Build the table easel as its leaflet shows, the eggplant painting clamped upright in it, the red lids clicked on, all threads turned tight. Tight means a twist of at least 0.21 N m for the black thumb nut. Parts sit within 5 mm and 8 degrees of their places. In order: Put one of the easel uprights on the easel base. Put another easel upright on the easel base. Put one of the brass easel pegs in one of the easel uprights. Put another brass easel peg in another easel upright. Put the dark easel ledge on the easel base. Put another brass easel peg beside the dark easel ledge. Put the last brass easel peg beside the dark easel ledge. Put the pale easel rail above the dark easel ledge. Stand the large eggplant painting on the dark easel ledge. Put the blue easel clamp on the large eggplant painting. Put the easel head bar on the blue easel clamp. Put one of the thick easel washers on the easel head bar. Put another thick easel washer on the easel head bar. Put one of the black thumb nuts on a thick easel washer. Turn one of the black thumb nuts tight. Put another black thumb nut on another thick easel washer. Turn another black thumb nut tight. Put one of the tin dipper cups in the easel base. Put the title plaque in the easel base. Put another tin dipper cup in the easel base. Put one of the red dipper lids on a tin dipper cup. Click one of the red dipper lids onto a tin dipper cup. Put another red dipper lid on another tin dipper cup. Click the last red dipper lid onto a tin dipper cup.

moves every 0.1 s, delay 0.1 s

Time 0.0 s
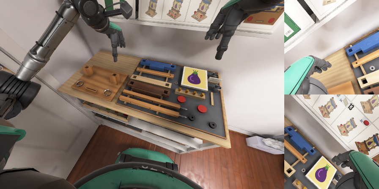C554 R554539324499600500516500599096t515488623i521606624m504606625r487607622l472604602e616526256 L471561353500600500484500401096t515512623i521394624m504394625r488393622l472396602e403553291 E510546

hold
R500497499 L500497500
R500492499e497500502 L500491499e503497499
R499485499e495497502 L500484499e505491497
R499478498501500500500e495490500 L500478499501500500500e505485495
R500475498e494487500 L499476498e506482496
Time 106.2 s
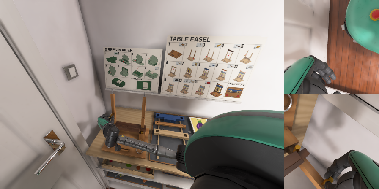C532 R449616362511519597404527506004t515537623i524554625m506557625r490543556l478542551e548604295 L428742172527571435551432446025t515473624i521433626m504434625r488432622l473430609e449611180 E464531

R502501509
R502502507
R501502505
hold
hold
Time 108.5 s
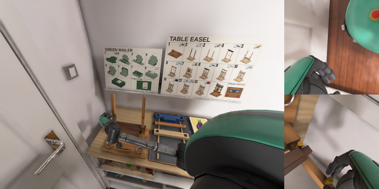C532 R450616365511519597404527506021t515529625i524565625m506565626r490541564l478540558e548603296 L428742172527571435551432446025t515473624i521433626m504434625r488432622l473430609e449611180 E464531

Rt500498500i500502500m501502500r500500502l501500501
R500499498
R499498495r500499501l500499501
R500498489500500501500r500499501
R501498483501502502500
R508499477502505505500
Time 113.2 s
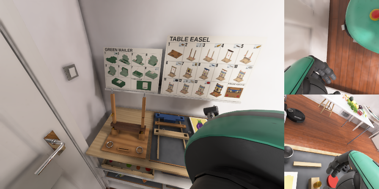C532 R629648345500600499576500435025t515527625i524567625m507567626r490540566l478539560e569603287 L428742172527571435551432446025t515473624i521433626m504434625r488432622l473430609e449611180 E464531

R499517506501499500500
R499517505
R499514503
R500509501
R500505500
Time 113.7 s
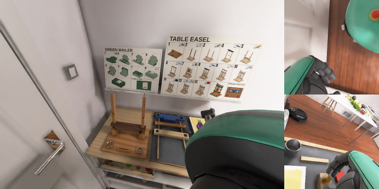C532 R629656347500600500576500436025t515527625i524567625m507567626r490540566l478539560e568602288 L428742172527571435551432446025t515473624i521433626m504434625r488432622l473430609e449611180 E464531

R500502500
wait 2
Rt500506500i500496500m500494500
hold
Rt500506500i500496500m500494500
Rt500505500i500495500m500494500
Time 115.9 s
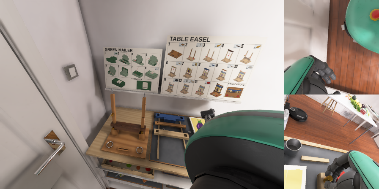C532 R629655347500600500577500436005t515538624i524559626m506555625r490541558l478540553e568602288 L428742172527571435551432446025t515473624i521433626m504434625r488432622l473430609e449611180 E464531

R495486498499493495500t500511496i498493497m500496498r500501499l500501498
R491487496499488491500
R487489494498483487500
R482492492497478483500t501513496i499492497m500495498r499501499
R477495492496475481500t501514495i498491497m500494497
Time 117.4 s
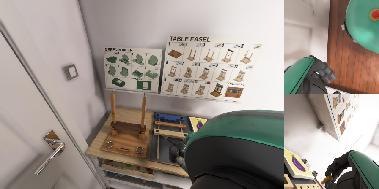C532 R583639339573558535540421547004t515538624i524559625m506555625r490543556l478541551e580600243 L428742172527571435551432446025t515473624i521433626m504434625r488432622l473430609e450611180 E464531

R447487499494474477500
R446487500494474477500
R445486501493474476500
R444485502493474476500
R444484502493474476500
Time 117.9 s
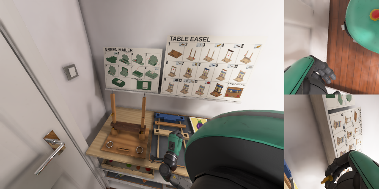C532 R553631340569533565479424562004t515538624i524559625m506555625r490543556l478541551e587597246 L428742172527571435551432446025t515473624i521433626m504434625r488432622l473430609e450611180 E464531

R444483503493474476500
R444482504493474477500
R444481505494474477500t501515495i498489496
R445480505494474476500
R448481507493475477500e510492527
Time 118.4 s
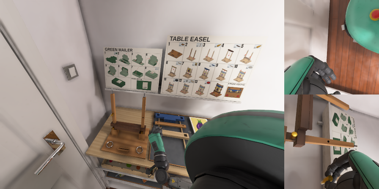C532 R521621342543519588424454546004t514538624i525558625m506555625r490543556l478541551e593593256 L428742172527571435551432446025t515473624i521433626m504434625r488432622l473430609e450611180 E464531

R453482509493477479500e507493529
R460485510495480482500e504495527
R470488511496485487500e502496524
R481492511497490492500e501497520
R491496509499494496500
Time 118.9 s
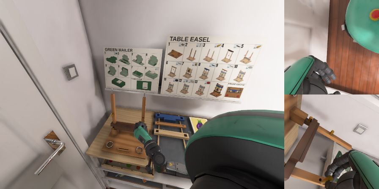C532 R501614347518519596404481522004t514538624i525558625m506555625r490543556l478541551e594591268 L428742172527571435551432446025t515473624i521433626m504434625r488432622l473430609e449611180 E464531

R498499506500497498500t501513495i497491496m500496498
Rt501510497i497492497m500497499
hold
R500499501
hold
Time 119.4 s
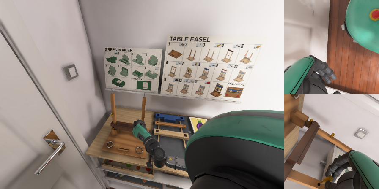C532 R500614349516519597403483519005t514537624i524558625m506555625r490543556l478541551e595591270 L428742172527571435551432446025t515473624i521433626m504434625r488432622l473430609e449611180 E464531

hold
R501500501500499500500
R502500503499498501500
R502500505499498501500
R502501505499498500500
R502501505499498500500
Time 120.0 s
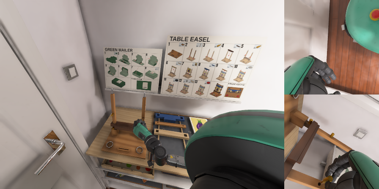C532 R501614350514520597403482517005t514537624i524558625m506555625r490543556l478541551e596589272 L428742172527571435551432446025t515473624i521433626m504434625r488432622l473430609e449611180 E464531

R502500504
R501500503
hold
hold
R500500500
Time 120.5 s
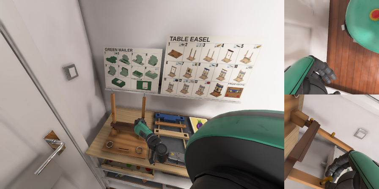C532 R501614352512521597403483516005t514537624i524558625m506555625r490543556l478541551e597588272 L428742172527571435551432446025t515473624i521433626m504434625r488432622l473430609e449611180 E464531

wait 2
R500500500
hold
R500500501500501500500
R500501502
R501501503
R501500504
R501500506
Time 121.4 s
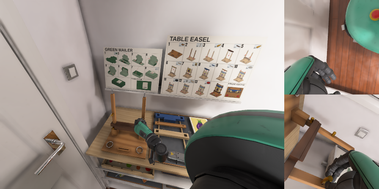C532 R502615353513521597403483517005t514537624i523558625m506555625r490543556l478541551e597588273 L428742172527571435551432446025t515473624i521433626m504434625r488432622l473430609e449611180 E464531

R501501508501501500500t502511497
R502502511t502513495i498490496m500496498
R503503512t503515495m500495498
R503503511t503516494i498489496
R502502509
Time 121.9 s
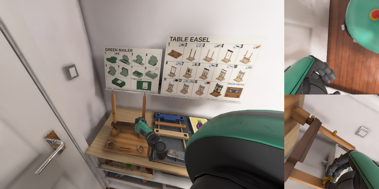C532 R502615356514520597403482517004t514538624i524558625m506555625r490543556l478541551e596589274 L428742172527572435551433446025t515473624i521433626m504434625r488432622l473430609e449611181 E464531

hold
hold
hold
hold
hold
hold
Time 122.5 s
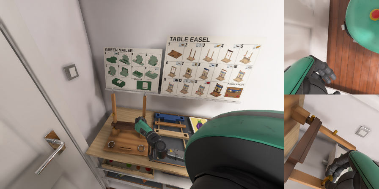C531 R502615357514520597403482517004t514538624i524558625m506555625r490543556l478541551e596589274 L428742172527572435551433446025t515473624i521433626m504434625r488432622l473430609e449611181 E464531

hold
hold
hold
hold
hold
Rt503514495i497488495
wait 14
R501501503
R500500500
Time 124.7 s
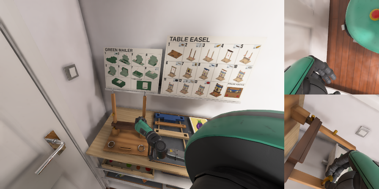C531 R502615357514520597403482517004t514538624i523558625m506555625r490543556l478541551e596589274 L428742172527572435551433446025t515473624i521433626m504434625r488432622l473430609e449611181 E464531

R500499496
R499498491
R499498490t501510497i499491497m500498499l500501500
R499498493
R499499496
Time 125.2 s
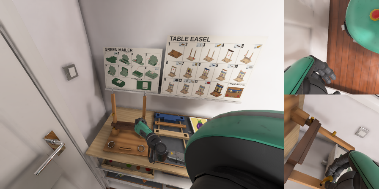C532 R502615353514520597403482517005t515537624i524558625m506555625r490543556l478542551e596589272 L428742172527571435551432446025t515473624i521433626m504434625r488432622l473430609e449611180 E464531

Ri498492497
hold
hold
R501499501501499500500
R501499501501498501500
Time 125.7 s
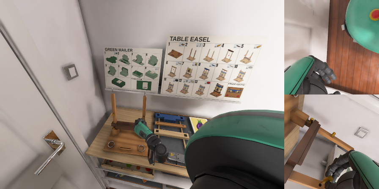C532 R502615352514520597403482517005t514537624i524558625m506555625r490543556l478542551e596589272 L428742172527571435551432446025t515473624i521433626m504434625r488432622l473430609e449611180 E464531

R502499501500497501500
R503500502500496501500
R503499503501495501500
R502499503501496500500
R502500504501497500500
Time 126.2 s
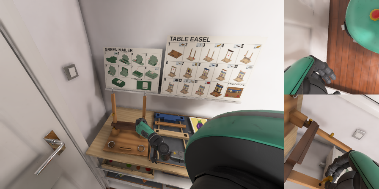C532 R503614353507519598402481510005t514537624i524558625m506555625r490543556l478542551e600585273 L428742172527571435551432446025t515473624i521433626m504434625r488432622l473430609e449611180 E464531

R502500504
R501500503
R500500502
R500500501
hold
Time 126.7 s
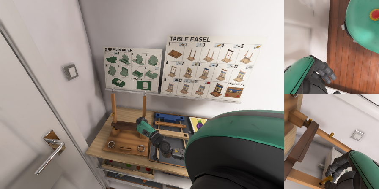C532 R503614355505518598402480508005t514537624i524558625m506555625r490543556l478542551e600584274 L428742172527571435551432446025t515473624i521433626m504434625r488432622l473430609e449611180 E464531

hold
R500500501
hold
R500500502
R501500503
R501501505
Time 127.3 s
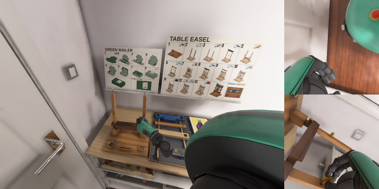C532 R504615356505518598402480508005t514537624i524558625m506555625r490543556l478542551e600584274 L428742172527571435551432446025t515473624i521433626m504434625r488432622l473430609e449611180 E464531

R501501506
R501501508
R501502509
R501502508
R500501506
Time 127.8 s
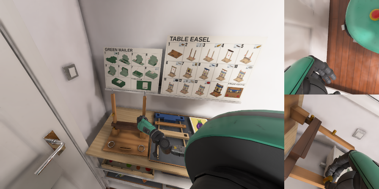C532 R504616360505518598402480508005t514537624i524558625m506555625r490543556l478542551e599585276 L428742172527571435551432446025t515473624i521433626m504434625r488432622l473430609e449611180 E464531

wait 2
Rt502512497i498491497m500497499
Rt501510497i498492497
Rt501508498i499494498m500498500
Rt500502499i500498499m500499499
Rt500499500i500501500m500501500
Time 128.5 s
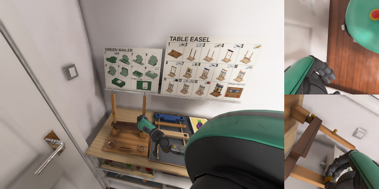C532 R504616361505518598402480508005t514537625i524559625m506555626r490543556l478542551e599585276 L428742172527571435551432446025t515473624i521433626m504434625r488432622l473430609e449611180 E464531

Rt500499500
Rt500498500i500502500m500502500
Rt500498500i500502500m500503500
Rt500494500i500506500m500508500r500499502l500499501
Rt501494500m500508500r500497503l501497503
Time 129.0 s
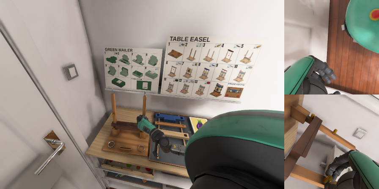C532 R504616361505518598402480508013t514533625i524563625m506559625r490542556l478542551e599585276 L428742172527571435551432446025t515473624i521433626m504434625r488432622l473430609e449611180 E464531

Ri500503500r500498506l501497504
Ri500499500r500499504l501499505
Rr500500503l500500504
Ri500499500r500500502l500500502
Rr500500502l500500502
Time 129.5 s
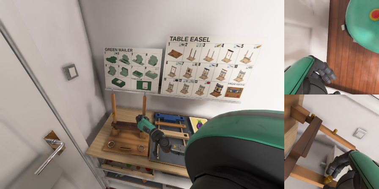C532 R504616361505518598402480508021t515529625i524565625m506565625r490540563l478539558e599585276 L428742172527571435551432446025t515473624i521433626m504434625r488432622l473430609e449611180 E464531

Rr500500502
Rr500500502l500500502
Rt500498500i500503500m500503500r500500502
R500499498t500492500i500508500m500508500l501500501
R500499494t500487500i500513500m500513500
R500498489499501501500
R499497485498502501500
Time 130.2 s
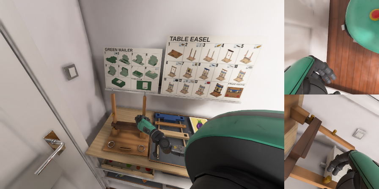C532 R504615358505519598402480509044t515518625i524577625m506577625r490540566l479539559e599585275 L428742172527571435551432446025t515473624i521433626m504434625r488432622l473430609e449611180 E464531

R498497482497504504500
R498499480494506507500e497506487
R499501481491509511500
R500503484487513514500
R505505488484516516500
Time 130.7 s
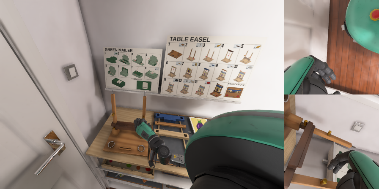C532 R504616348515534593409467527048t515516625i524578625m506578625r490540566l479539559e597589266 L428742172527571435551432446025t515473624i521433626m504434625r488432622l473430609e449611181 E464531

R510507492482518518500
R516509496482519519500
R521511500481519519500e491508482
R526512503481519519500e495504487
R530513506481519518500e498501488
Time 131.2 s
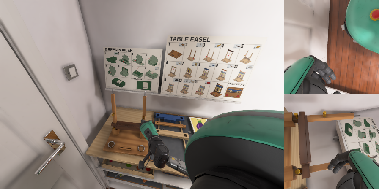C532 R514623346525570567440457567048t515516625i524578625m506578625r490540566l479539559e592594255 L428742172527571435551432446025t515473624i521433626m504434625r488432622l473430609e450611180 E464531

R534515509481518519500
R537516512481518519500
R540517514481518520500
R542519517481518520500
R544521520482517521500e508493505
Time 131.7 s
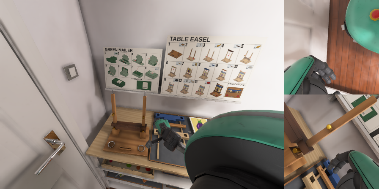C532 R534633351510595530482472594048t515516625i524578625m506578625r490540566l479539559e593593251 L428742172527571435551432446025t515473624i521433626m504434625r488432622l473430609e449611180 E464531

R545521522483517522500e510492509
R542521523486515520500e508494511
R536522521488513518500e505497512
R527520517491510514500e503498511
R519516512494508510500
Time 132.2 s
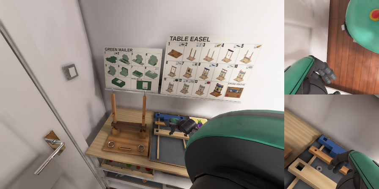C532 R553645361479598506513496599048t515516625i524578625m506578625r490540566l479539559e597590257 L428742172527571435551432446025t515473624i521433626m504434625r488432622l473430609e450611180 E464531

R511511507497505506500
R505507503499502503500
hold
R500501500
hold
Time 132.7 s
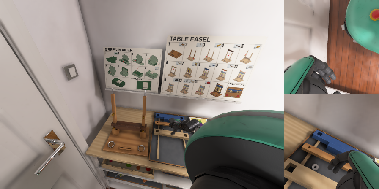C532 R556648363474596505518500598048t515516625i524578625m506578625r490540566l479539559e596590258 L428742172527571435551432446025t515473624i521433626m504434625r488432622l473430609e450611180 E464531

hold
R501504499
R501508498499500499500
R502514498
R502518499
R501518500
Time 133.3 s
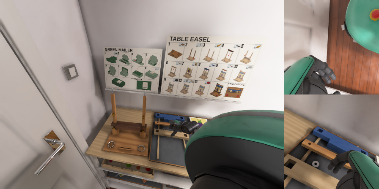C532 R557654362475597504518501598048t515516625i524578625m506578625r490540566l479539559e595591258 L428742172527571435551432446025t515473624i521433626m504434625r488432622l473430609e450611180 E464531

R500514500
R500510499
R500505500
hold
R500500500
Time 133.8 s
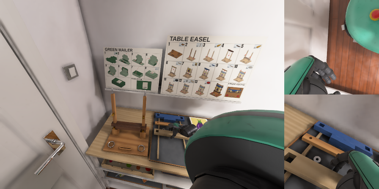C532 R557659363475597504518501598048t515516625i524578625m506578625r490540566l479539559e594593259 L428742172527571435551432446025t515473624i521433626m504434625r488432622l473430609e450611180 E464531

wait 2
Rt500507500i500495500m500495500
hold
Rt500506500i500495500m500495500
Rt500505500i500495500m500495500
Rt500503499i500498499m500498499
Rt501510498i499496499m500496498r500500498l500500498
Rt501518496i499493499m500493498r500500497
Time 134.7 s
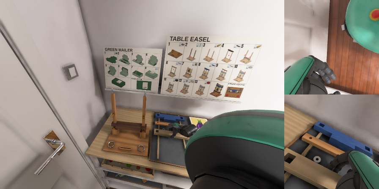C532 R557659362475597504518501598037t515521624i524573625m506573625r490540565l479539559e594593259 L428742172527571435551432446025t515473624i521433626m504434625r488432622l473430609e450611180 E464531

Rt502519496i499491499m500492498l500500497
Rt502519495i499490498m500491497r500500497
Rm500490497r500500497l501501498
Rr500500497l501501498
Rr500500497l500501498
hold
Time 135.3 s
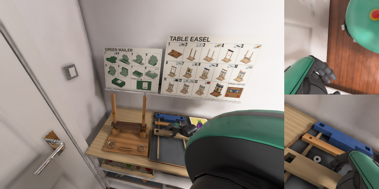C532 R557659362475597504518501598035t515523624i524573625m506573625r491540560l479540555e594593259 L428742172527571435551432446025t515473624i521433626m504434625r488432622l473430609e450611180 E464531

R500498500r500501497l500500498
R500495500
R499490500l500501498
R498483500501501500500
R495474501501502500500r499501499l500501499
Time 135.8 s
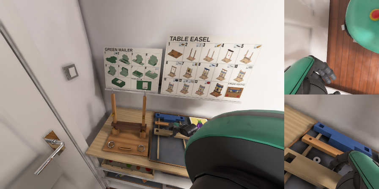C532 R557656363475597504518501598035t515523624i524573625m506573625r491541557l479541552e594592258 L428742172527571435551432446025t515473624i521433626m504434625r488432622l473430609e449611180 E464531

R490465502501503500500
R483458505501504501500e501499506
R478452507501505501500r500502499
R475448510501505501500
R473446512502505502500
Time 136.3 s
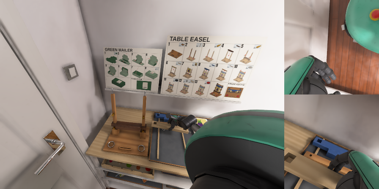C532 R549635365474596508525499597035t515523624i524573625m506573625r490543556l478542551e593593262 L428742172527571435551432446025t515473624i521433626m504434625r488432622l473430609e449611180 E464531

R474444514502504503500
R476443515500503504500e496497539
R478443517500502504500e496492545
R479444518500501504500e494489547
R478444519499500504500e492484550
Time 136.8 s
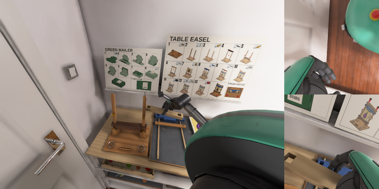C532 R535604373469594511531499595035t515523624i524573625m506573625r490543555l478542551e590591283 L428742172527571435551432446025t515473624i521433626m504434625r488432622l473430609e450611180 E464531

R477444520498499504500e491478551
R474446519497497504500
R470449518497496503500
R465452516496495502500
R459458512495494501500
